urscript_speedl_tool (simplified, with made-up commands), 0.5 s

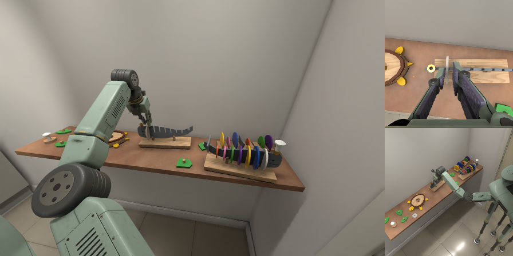R -235 278 603, 2 89 46, 100 0 -6, 16. Base. Head 30 28. Camera 427, 0 46 89, 100 0 0

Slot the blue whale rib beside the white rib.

speedl(in_tool([0.005, 0.208, -0.026, 0.00, 0.00, 0.00]), a=5)
rq_move(221)
set_base([0.000, 0.000, 0.000])
set_head([0.00, 0.00])
